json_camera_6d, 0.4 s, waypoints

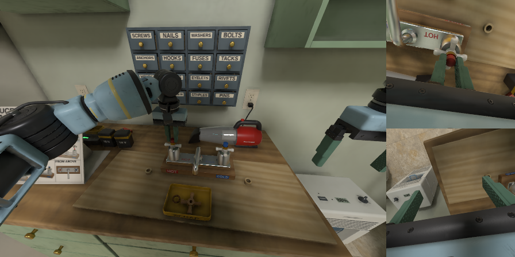R 340 74 280, 0 85 53, -99 -7 10, 110. L -80 38 498, -1 84 54, -99 -8 11, 17. Base. Head 7 32. Camera 457, 0 -84 -54
{"right": {"position": [0.340, 0.074, 0.280], "rotation": [-0.121, 0.527, -0.841, -0.993, -0.066, 0.102], "gripper": 0.110}, "left": {"position": [-0.080, 0.038, 0.498], "rotation": [-0.136, 0.533, -0.835, -0.991, -0.083, 0.108], "gripper": 0.017}, "base": [0.000, 0.000, 0.000], "head": [0.125, 0.567]}

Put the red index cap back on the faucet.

{"right": {"position": [0.340, 0.074, 0.281], "rotation": [-0.121, 0.528, -0.840, -0.993, -0.065, 0.102], "gripper": 0.110}, "left": {"position": [-0.079, 0.038, 0.498], "rotation": [-0.136, 0.533, -0.835, -0.991, -0.085, 0.108], "gripper": 0.031}, "base": [0.000, 0.000, 0.000], "head": [0.126, 0.566]}
